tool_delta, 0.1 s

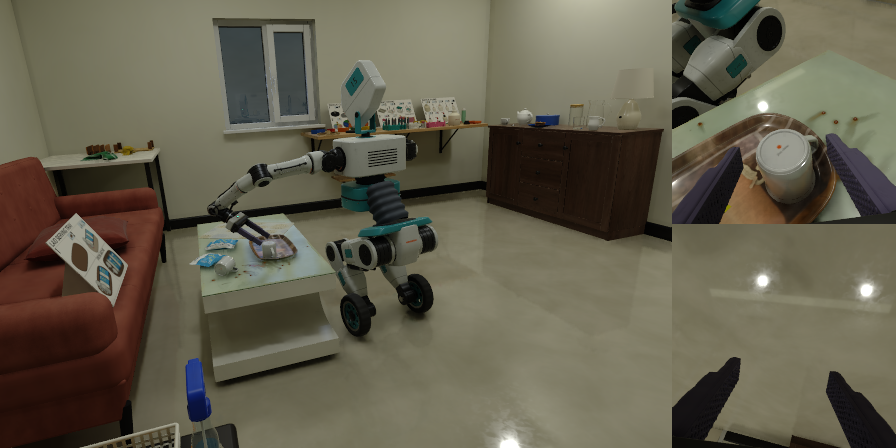R 281 548 2534, 60 80 -5, -15 17 97, 90. L -365 590 1808, 82 56 -15, -19 2 -98, 87. Base. Camera 685, -1 28 96, 100 5 0

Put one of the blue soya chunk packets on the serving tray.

L507503489492496513540 B500500500
